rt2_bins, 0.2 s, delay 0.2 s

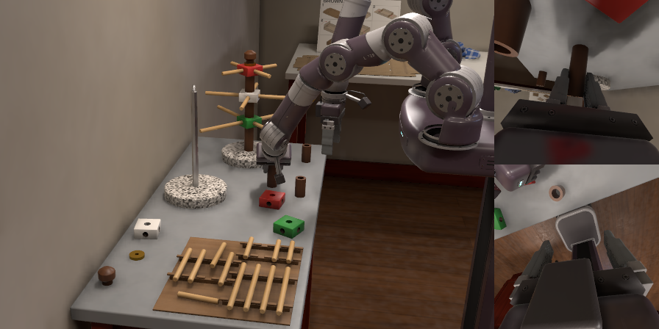R 327 -83 151, 0 0 -100, -15 -99 0, 94. L 492 -111 56, 11 -70 -70, 99 15 0, 29. Base. Camera 282 1586 763, 15 -91 -38, -99 -17 1

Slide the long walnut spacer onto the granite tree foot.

0 128 128 128 128 128 128 0 130 129 150 127 129 131 255 128 128 128
